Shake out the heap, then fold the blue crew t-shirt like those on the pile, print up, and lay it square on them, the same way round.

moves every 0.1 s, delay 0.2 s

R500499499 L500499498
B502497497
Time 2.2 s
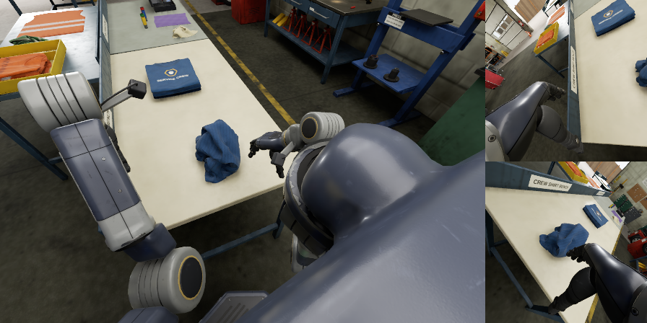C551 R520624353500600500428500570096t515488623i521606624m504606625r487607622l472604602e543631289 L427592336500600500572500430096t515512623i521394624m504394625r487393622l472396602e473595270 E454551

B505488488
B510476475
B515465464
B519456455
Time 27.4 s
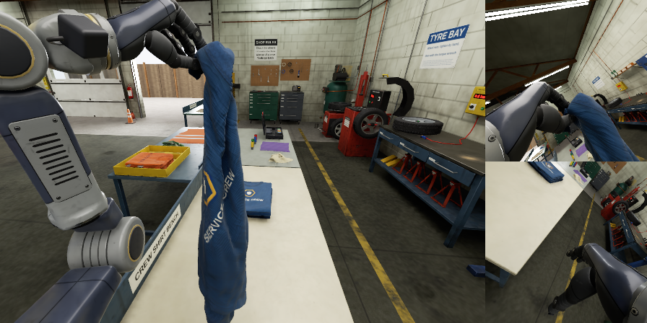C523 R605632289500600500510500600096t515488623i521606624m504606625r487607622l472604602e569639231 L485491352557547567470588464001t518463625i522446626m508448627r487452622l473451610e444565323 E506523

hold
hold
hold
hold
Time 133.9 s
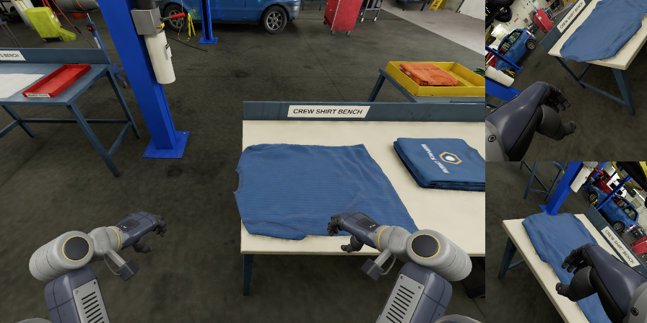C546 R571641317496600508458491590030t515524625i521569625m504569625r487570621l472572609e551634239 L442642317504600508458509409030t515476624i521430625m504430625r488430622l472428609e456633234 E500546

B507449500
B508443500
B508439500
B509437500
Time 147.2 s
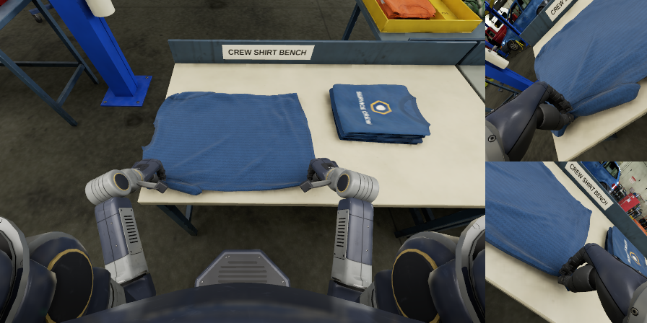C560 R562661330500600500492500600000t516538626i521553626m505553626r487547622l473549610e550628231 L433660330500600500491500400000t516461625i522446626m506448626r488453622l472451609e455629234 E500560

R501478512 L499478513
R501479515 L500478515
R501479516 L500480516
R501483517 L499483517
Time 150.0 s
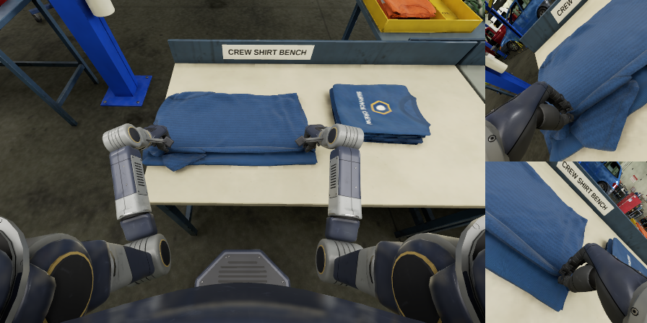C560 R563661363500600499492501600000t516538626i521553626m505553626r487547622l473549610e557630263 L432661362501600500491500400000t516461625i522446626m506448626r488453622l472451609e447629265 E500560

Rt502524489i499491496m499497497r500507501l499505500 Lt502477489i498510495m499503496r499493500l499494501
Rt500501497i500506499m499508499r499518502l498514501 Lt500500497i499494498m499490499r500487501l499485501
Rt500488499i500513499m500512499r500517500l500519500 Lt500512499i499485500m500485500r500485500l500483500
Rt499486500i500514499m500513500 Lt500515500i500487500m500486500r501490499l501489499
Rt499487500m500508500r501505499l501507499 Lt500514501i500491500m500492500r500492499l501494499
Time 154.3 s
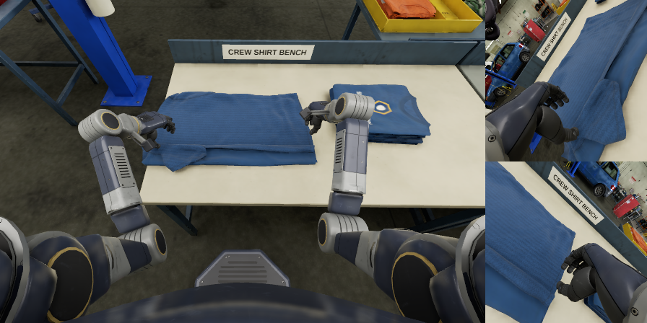C560 R563644373499600500492500600026t515526624i521567625m504567625r488567622l472569609e560626278 L435645362496599513447509416055t515488624i521418625m504419625r487418622l472416609e445628270 E500560

L503503488503514501500
L503503488503514501500
L503503489503514502500
L503504489503514502500
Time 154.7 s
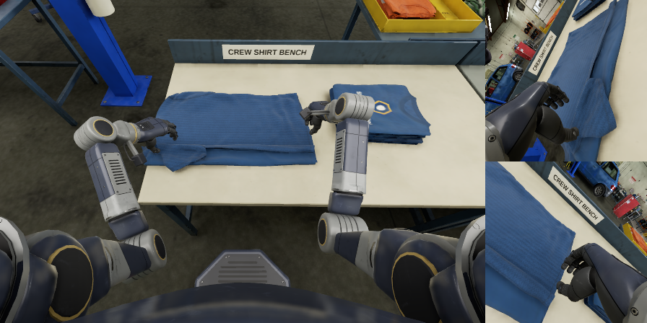C560 R563644373499600500492500600026t515526624i521567625m504567625r488567622l472569609e560626278 L437647357497598519429511430055t515488624i521418625m504418625r487418622l472416609e444629267 E500560

L503504489503514502500
L503504489503514502500
L503504489504514503500
L504505488504514504500
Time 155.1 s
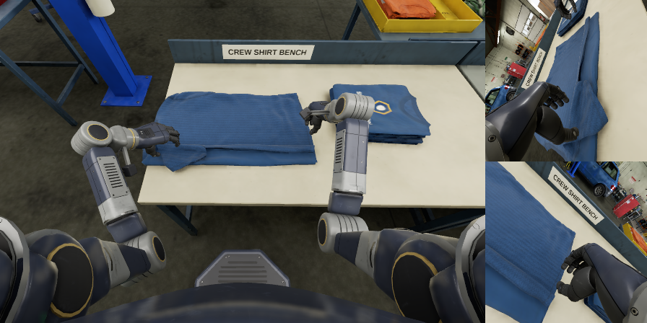C560 R563644373499600500492500600026t515526624i521567625m504567625r488567622l472569609e560626278 L438649353499597524416512447055t515488624i521418625m504418625r487418622l472416609e444629266 E500560

L504505487504513505500
L503506487504513505500
L503507488504513504500
L503508489504513504500
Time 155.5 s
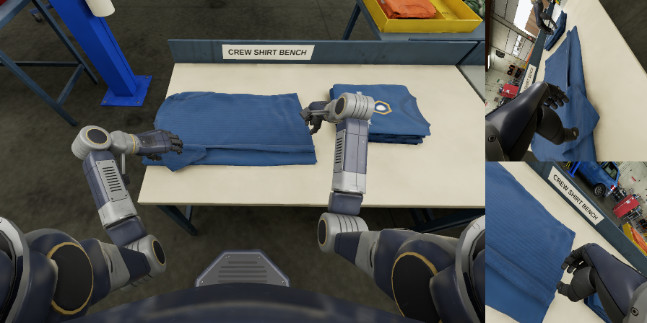C560 R563644373499600500492500600026t515526624i521567625m504567625r488567622l472569609e560626278 L439651348499595530406509467055t515488624i521418625m504418625r487418622l472416609e445630264 E500560

L503509490504513505500
L503510492504513505500
L502512495504512504500
L500515497502508503500
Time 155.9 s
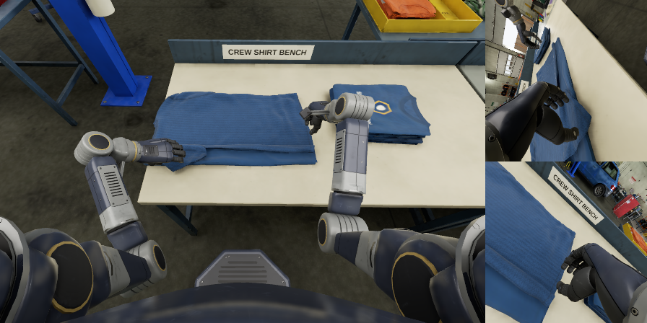C560 R563644373499600500492500600026t515526624i521567625m504567625r488567622l472569609e560626278 L441654344499593537401504487055t515488624i521418625m504418625r487418622l472416609e445630261 E500560

L500517499501504501500
L500517500
L500514500
L500508500
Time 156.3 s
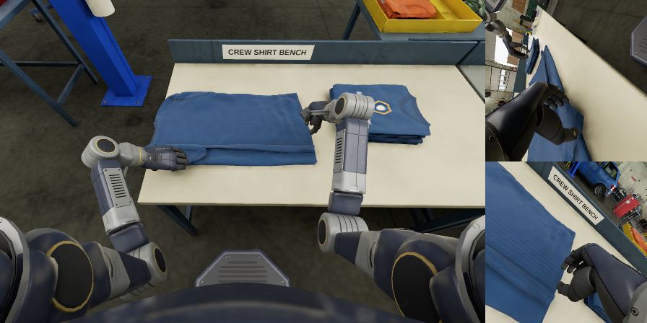C560 R563644373499600500492500600026t515526624i521567625m504567625r488567622l472569609e560626278 L441662343500591540400500500055t515488624i521418625m504418625r487418622l472416609e446630260 E500560

hold
hold
hold
hold
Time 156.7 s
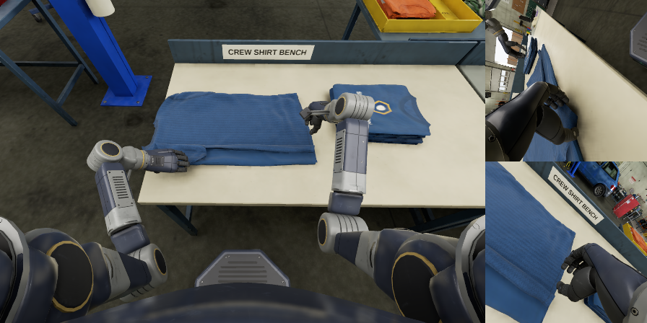C560 R563644373499600500492500600026t515526624i521567625m504567625r488567622l472569609e560626278 L441665343500592540400500500055t515488624i521418625m504418625r487418622l472416609e446630259 E500560

L500501499
L500502500
L500503500
L500502500
L500501499
hold
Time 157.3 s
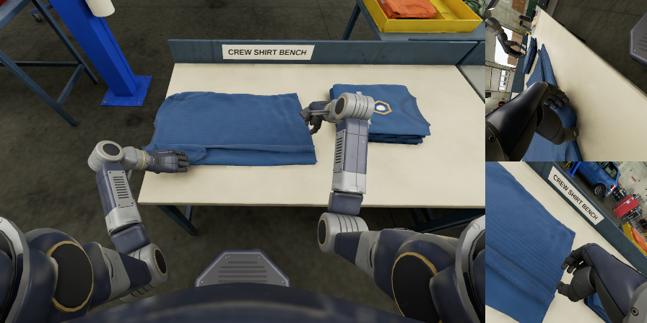C560 R563644373499600500492500600026t515526624i521567625m504567625r488567622l472569609e560626278 L441666343500592540400500500055t515488624i521418625m504419625r487418622l472416609e446630259 E500560

Lt500495500i500504500m500504500r500504500l500503500
Lt500494500i500505500m500505500r500505500l500504500
Li500505500m500505500r500505500l500504500
Lt500496500i500505500m500505500r500505500l500504500
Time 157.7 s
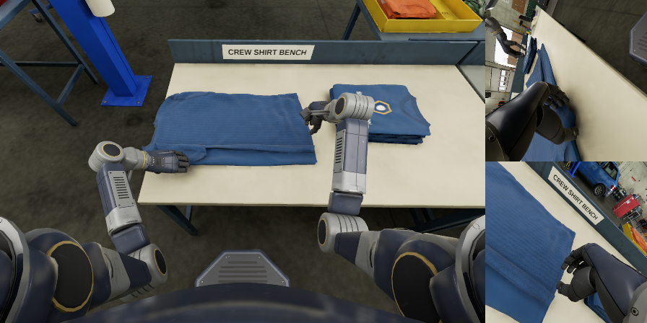C560 R563644373499600500492500600026t515526624i521567625m504567625r488567622l472569609e560626278 L441667343500592540400500500050t515486624i521420625m504420625r487420622l473418609e446630259 E500560

Lt500496500i500505500m500505500r500505500l500504500
Li500505500m500505500r500505500l500504500
Lt500496500i500505500m500505500r500506500l500504500
Lt500496500i500505500m500505500r500506500l500504500
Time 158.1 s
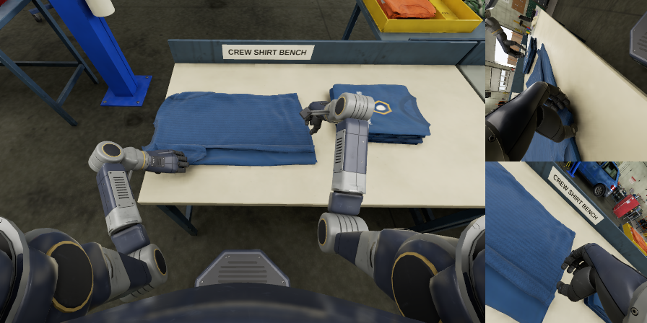C560 R563644373499600500492500600026t515526624i521567625m504567625r488567622l472569609e560626278 L441667343500592540400500500039t515480624i521427625m504427625r487426622l472423609e446630259 E500560

Lt500496500i500505500m500505500r500506500l500504500
Lt499496500i500505500m500505500r500506500l500505500
Lt499496500i500506500m500505500r500506500l500505500
Lt500495500i500506500m500505500r500506500l500505500
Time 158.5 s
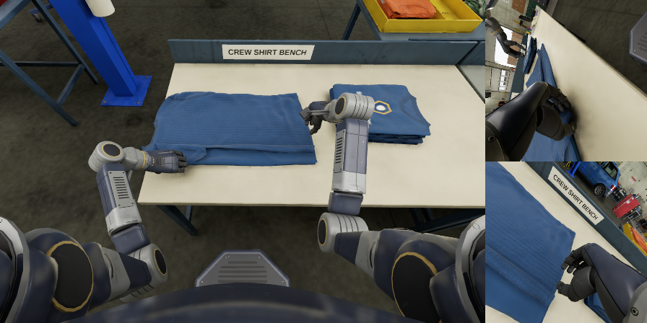C560 R563644373499600500492500600026t515526624i521567625m504567625r488567622l472569609e560626278 L441667343500592540400500500028t516476624i521433626m504433625r487434622l472428609e446630259 E500560

Lt500495500i500506500m500505500r500506500l500505500
Lt500495500i500506500m500505500r500506500l500506500
Lt500495500i500506500m500505500r500506500l500506500
Lt500495500i500506500m500505500r500506500l500506500
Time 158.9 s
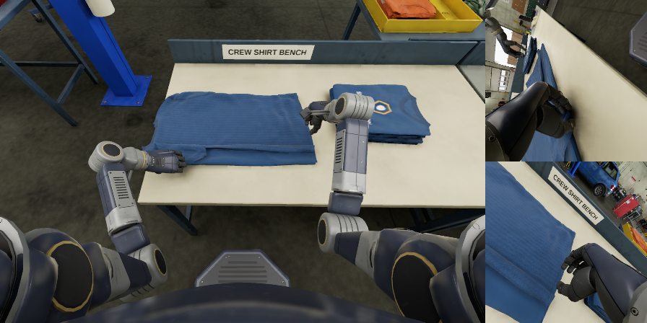C560 R563644373499600500492500600026t515526624i521567625m504567625r488567622l472569609e560626278 L441667343500592540400500500016t515471625i521440626m504439625r487441622l472434610e446630259 E500560

Lt500495500i500506500m500505500r500506500l500506500
Lt500495500i500507499m500505500r500506499l500506500
Lt500494500i500507499m500505500r500506499l501506500
Lt500494500m500505500l501506500
